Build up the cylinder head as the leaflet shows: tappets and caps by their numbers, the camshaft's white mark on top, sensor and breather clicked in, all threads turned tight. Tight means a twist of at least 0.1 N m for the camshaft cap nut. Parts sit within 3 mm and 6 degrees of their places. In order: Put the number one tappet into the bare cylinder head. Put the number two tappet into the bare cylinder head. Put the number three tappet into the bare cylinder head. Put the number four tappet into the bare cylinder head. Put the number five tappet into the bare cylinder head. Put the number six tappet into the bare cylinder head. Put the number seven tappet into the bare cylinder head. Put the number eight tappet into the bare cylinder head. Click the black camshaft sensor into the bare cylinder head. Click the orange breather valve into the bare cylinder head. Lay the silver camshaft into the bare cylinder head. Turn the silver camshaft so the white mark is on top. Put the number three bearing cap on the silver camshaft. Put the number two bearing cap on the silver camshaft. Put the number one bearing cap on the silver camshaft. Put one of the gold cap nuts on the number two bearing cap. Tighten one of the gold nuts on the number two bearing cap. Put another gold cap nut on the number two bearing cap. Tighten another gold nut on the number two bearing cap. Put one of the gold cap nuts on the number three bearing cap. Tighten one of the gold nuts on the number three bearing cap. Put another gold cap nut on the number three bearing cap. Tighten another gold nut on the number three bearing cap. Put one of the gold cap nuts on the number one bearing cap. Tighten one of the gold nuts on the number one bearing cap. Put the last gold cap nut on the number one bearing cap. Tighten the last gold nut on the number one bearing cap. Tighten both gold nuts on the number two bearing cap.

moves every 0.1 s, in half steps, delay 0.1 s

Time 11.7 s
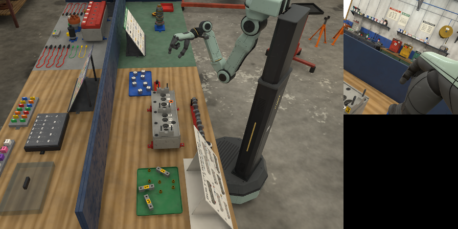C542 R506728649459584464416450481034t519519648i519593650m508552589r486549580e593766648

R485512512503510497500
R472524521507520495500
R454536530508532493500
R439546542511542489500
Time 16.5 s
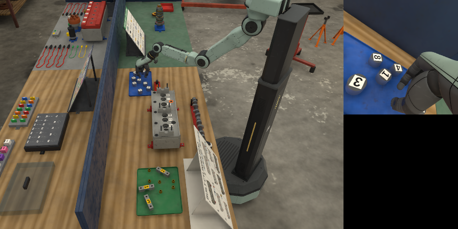C542 R447803694500600500400500504010t520534649i521574650m508552589r486549580e554745660

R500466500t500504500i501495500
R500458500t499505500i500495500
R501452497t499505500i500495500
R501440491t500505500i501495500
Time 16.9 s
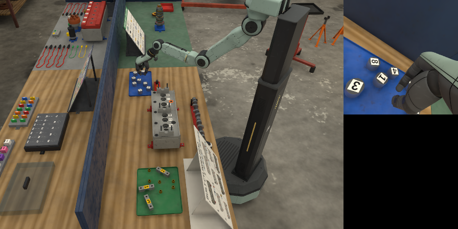C542 R447796694500600500400500504002t520539649i522568650m508552589r486549580e554745660

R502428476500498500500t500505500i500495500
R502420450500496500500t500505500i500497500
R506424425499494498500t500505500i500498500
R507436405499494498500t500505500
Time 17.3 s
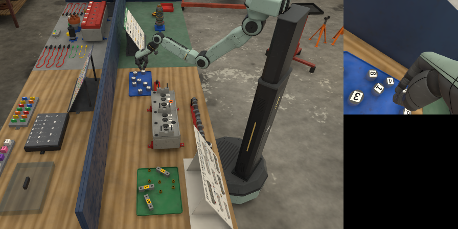C542 R447781688499600500400499503000t519545649i522563651m508552589r486549580e554745658

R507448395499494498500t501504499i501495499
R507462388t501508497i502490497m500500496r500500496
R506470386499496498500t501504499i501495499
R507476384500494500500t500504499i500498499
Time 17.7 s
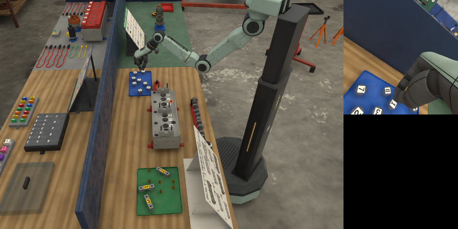C542 R449769666500600500400500499000t519547649i523561650m508552589r486549579e554748649

R508478386500494500500m500500498r500500498
R510480385497496499500t500503499i500501500m500501500r500501500
R510478385497496499500t500503499m500500502r500500502
R513480388499496498500t500503499i500502501m500500503
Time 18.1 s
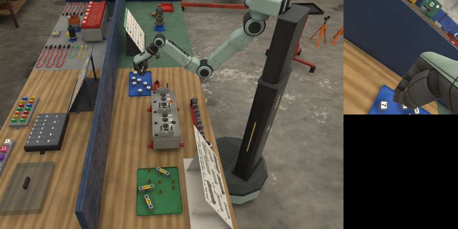C542 R451764640500600500400500495000t519546649i523560650m508552585r486549575e555750638

R518480389499496498500m500500503r500499503
R521480387500494500500
R526480388500494500500t500505498i500498499m499500500r501500500
R531480390m500500498r500500498
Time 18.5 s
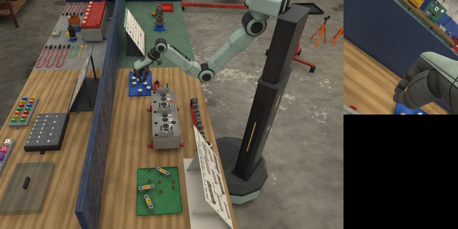C542 R455759615500600501400500492000t519546649i523562650m508553588r486548579e555751627

R533480391497496499500m500500497r500501497
R536478392497494499500t500504499i500501500m500500498r500500498
R539478393500494500500r500501500
R543478394500496500500m500500501r500500501
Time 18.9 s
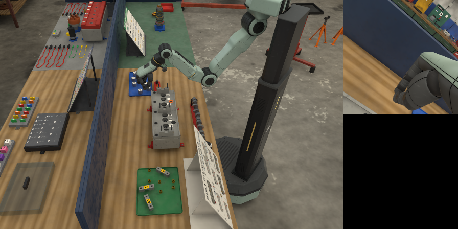C542 R462755591500600500401500489000t519546649i523560650m508553586r487549576e557751616

R546480395499496498500t501504499
R549480398499496498500
R551480397500494500500i500502501m500500501
R551480397t500503499
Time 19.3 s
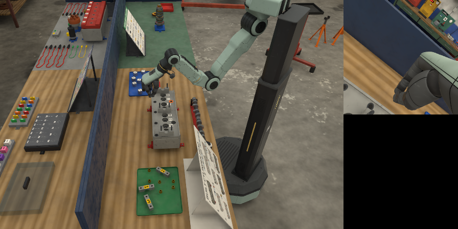C542 R472750568500600500401500486000t519545649i523560650m508553587r487549577e560750604

R551482397499496498500r500500501
R553488398499494498500t500505498i500499499m500500499r500500499
R552498399498494501500m500500497r500500498
R550510400498494501500m500500496r500500497
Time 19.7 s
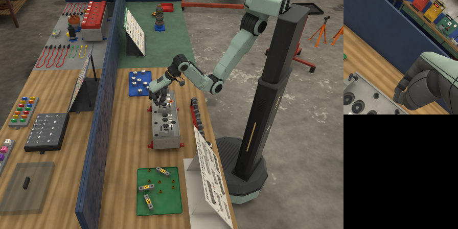C542 R484747545500600501402500482000t519546649i523562650m508553587r487549577e563747592

R543534415t500504499i500501500m500500498
R526570450499496498500t501504499
R510590481
R502578499
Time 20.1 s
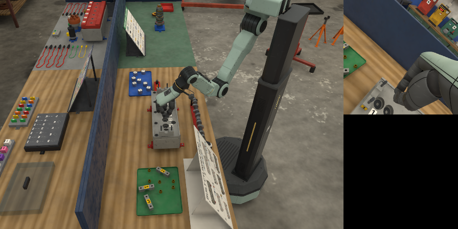C542 R493754527500600501402500479000t518545649i523560650m508553584r487549575e570748587

R500550504i500502500r500500501
R499522503t500504499
R500506500
Ri500502500
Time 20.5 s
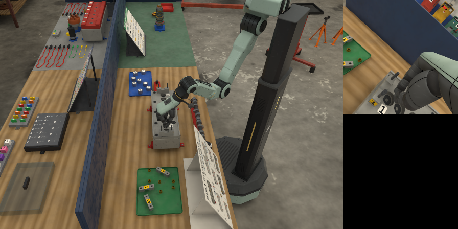C542 R493766527501600500402501478000t519545649i523560650m508553584r487549575e574752590

Rm500500501
Rt500503498
Ri500503500
Ri500502500
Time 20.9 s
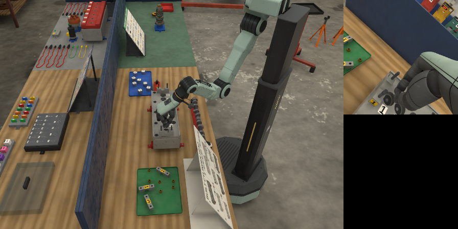C542 R493766527500600500402500478000t519545649i524560650m508553585r487549576e574752590

Rt500504499m500500499r500500499
R501484502t500499500i499507501m501500500r499500500
R501460502t500486501i498521503m500500502r500500502
R497430503t500474500i497532502m500500505r500500504
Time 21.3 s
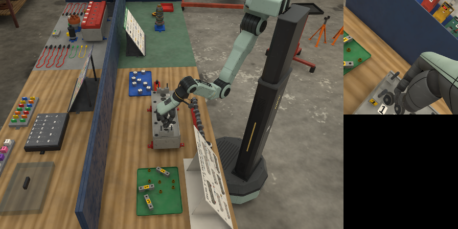C542 R493765527500600500402500478000t518545648i524560650m508553585r486549575e574752590

R493404509t501474500i497533501r500500504
R477408536i497525498
R460434569t501493500i499509498
R447468593500500500500t500499500
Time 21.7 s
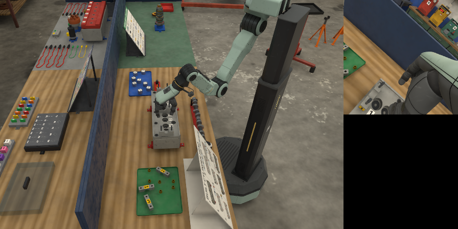C542 R491747530500600500402500478036t519519648i520594652m508553589r486549579e567746586

R440496602
R440516602i500499499
R444526600t500501500i500499499
R443532599
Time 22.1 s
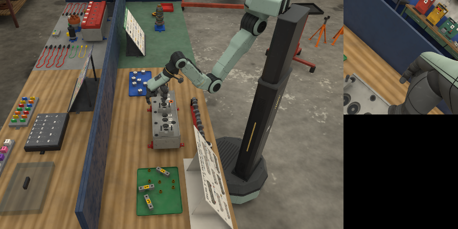C542 R478745552500600500402500478037t519517648i520595651m508553589r486549579e560747596

R443536599
R446538600i499499500
R448538601t500501500
R451536602
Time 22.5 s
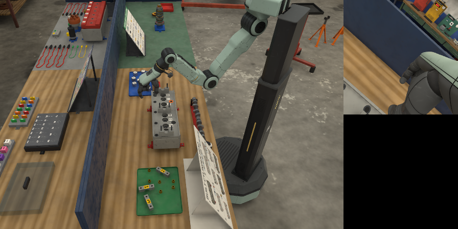C542 R466753574501600500402501478036t519518648i520594650m508553589r486549579e557749609

R456534604
R461536605
R463538606
R467536609
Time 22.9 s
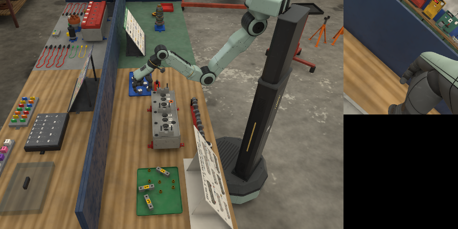C542 R456761596501600500402500478035t519519648i519594650m508553589r486549579e555750620

R471536609
R475536610
R478536611
R481536612
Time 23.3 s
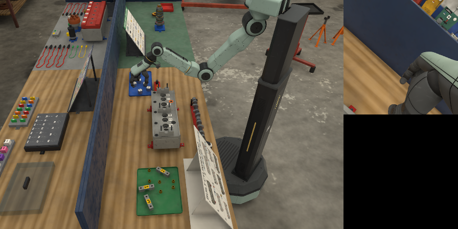C542 R449769621501600500402500478035t519519648i519594650m508553589r486549579e554750631

R484536611
R487536612
R488536614
R489538611
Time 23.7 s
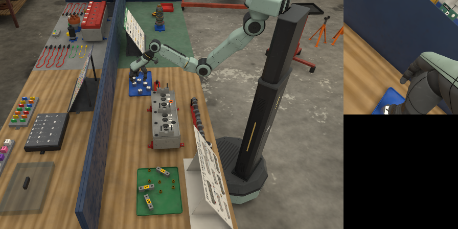C542 R445777645500600500402500478035t519519648i519594650m508553589r486549579e553748642

R489538611
R488540609
R489540607
R491540585
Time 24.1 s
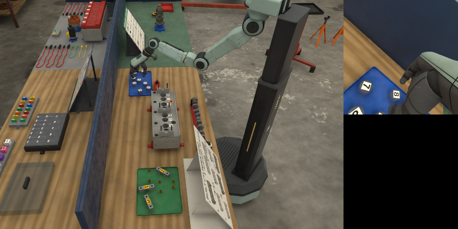C542 R442786670501600499402500478035t519519648i519594650m508553589r486549579e550743654

R493534556
R495520527
R499506509
R500500500
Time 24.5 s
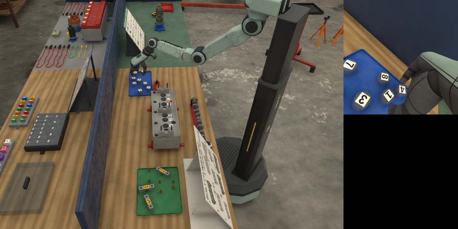C542 R441793684501600499402500478035t519519648i519593650m508553589r486549579e547738661

hold
Ri500499500
R500506496t500504500i500496500
R502516489i500495500
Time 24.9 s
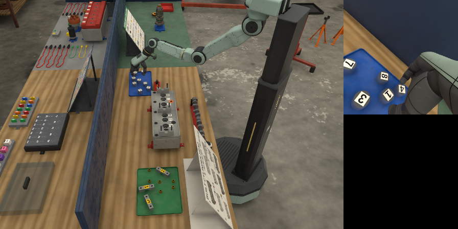C542 R441793684500600500402500478035t519519648i519593650m508553589r486549579e548739661

R503526486t500504500i500495500
R504534488t500503500i500495500
R503534492t500503500i500495500
R501528497t500503500i500495500
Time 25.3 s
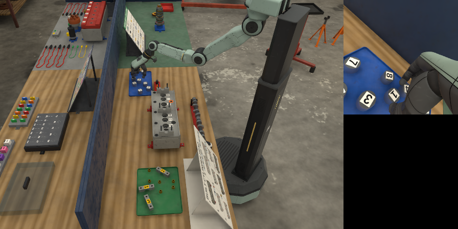C542 R441799682500600500402500478028t519523648i519588650m508552589r486549579e548740659

R500516500t500503500i501495500
R500504500500498500500t500503500i501495500
Rt500503500i501495500
R500500500500502500500t500503500i500495500
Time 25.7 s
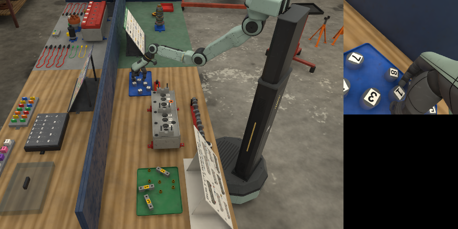C542 R441803681500600500403500478022t520526648i520582650m508552589r486549579e548740659

Rt500504500i500495500
Rt500500501i499500500
Rt500506499i501494498m500500499r500500499
Rt501514497i502485496m500500496r500500497
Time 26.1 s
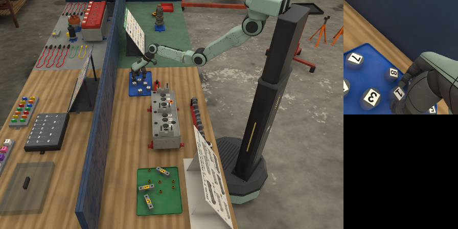C542 R441802681500600500402500479019t520528649i520579650m508552589r486549579e549740659

Rt502523494i504478493r500500496
R500488500m500500496
R500472500t502523494i504478493m500500496r500500497
R500460500m500500496r500500497
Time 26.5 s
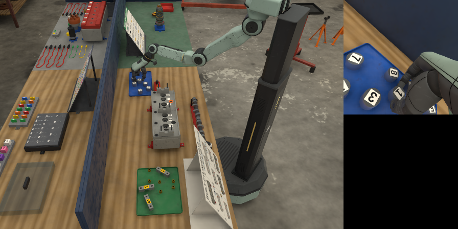C542 R441802681500600500402500479016t520530648i521577650m508553585r486549576e549740659

R502456499m500500496r500501497
R500444496m500500496r500501497
R501432487m500500496r500501497
R504422464
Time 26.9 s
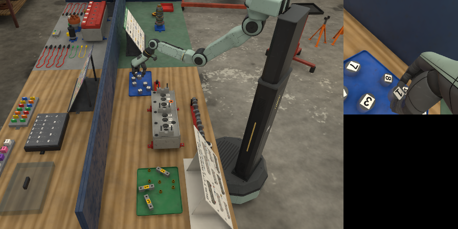C542 R441792681500600500402500479016t520530649i522577650m508553580r486550572e549741659

R506418436m500501497r500501497
R508424414
R510440398
R512456391r500501498
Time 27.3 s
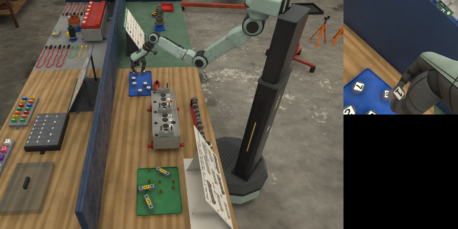C542 R443775668500600500402500479017t520530649i522577650m508554577r486551569e549743653

R512464386
R512472384
R512474384
R516476385
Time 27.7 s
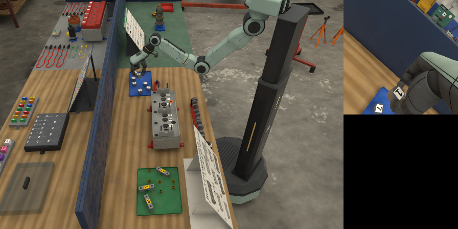C542 R445766644500600500402500479017t520530649i522577650m508554576r486552567e550746642

R519478386
R521478387
R523478386
R530478388t503523494i502478493
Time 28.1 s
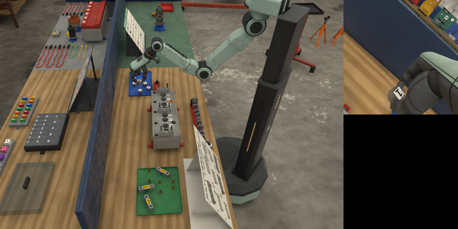C542 R449761618500600500402500479017t520530649i522577650m508554576r486552567e552748630

R533478389
R537478390
R541476393
R546476395
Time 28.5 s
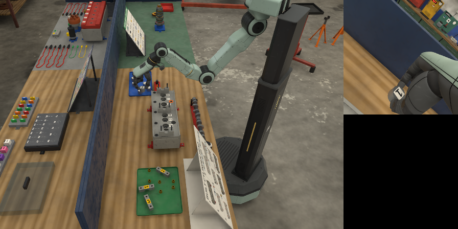C542 R457756594500600500402500479017t520530649i521577650m508554576r486552567e554749619

R548476394
R551478397
R555478398
R558478399
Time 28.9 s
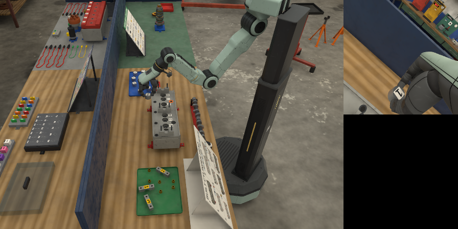C542 R468751570500600500402500479017t520530649i521577650m508554576r486552567e557749607

R559478401
R559484401
R559488401
R559498401
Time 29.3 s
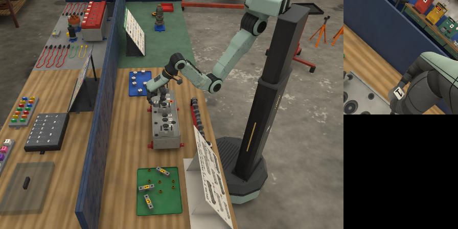C542 R481747548500600500402500479017t520530649i521577650m508554576r486552567e562748595

R557512401
R543546428
R523584464
R507590491
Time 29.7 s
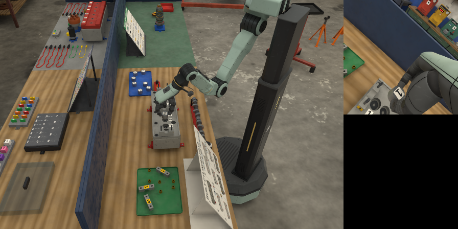C542 R492751528500600500402500479017t520530649i521577650m508554576r486552567e569747586

R501568502
R499538503
R499514503
R501502502
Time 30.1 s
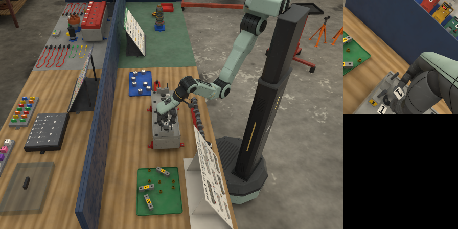C542 R493766527500600500402500479017t520530649i521577650m508554576r486552567e574752590

hold
hold
hold
R500514500
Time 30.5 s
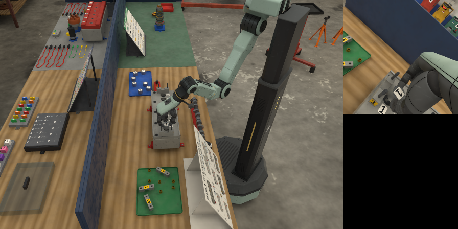C542 R493766527500600500402500479017t520530649i521577650m508554576r486552567e574753590

R499528498
R500530500501500502500
R500524500
R500520500
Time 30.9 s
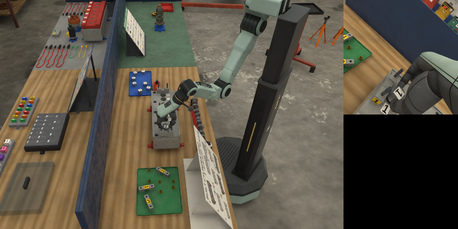C542 R493771527500600500402500479017t520530649i521577650m508554576r486552567e576754592

R502516499
R500508500
R500502500
hold
